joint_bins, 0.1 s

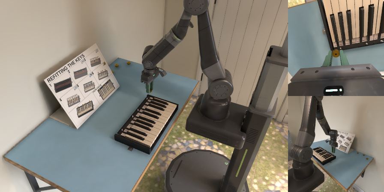R joints -17 29 112 -1 39 -155, 420 43 101, 0 -1 -100, 12 99 -1, 24. Torso joints 456. Base. Camera -75 1109 1004, 35 -70 -63, -89 -45 1

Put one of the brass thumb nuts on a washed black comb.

126 131 128 127 124 121 1 128 128 128 128
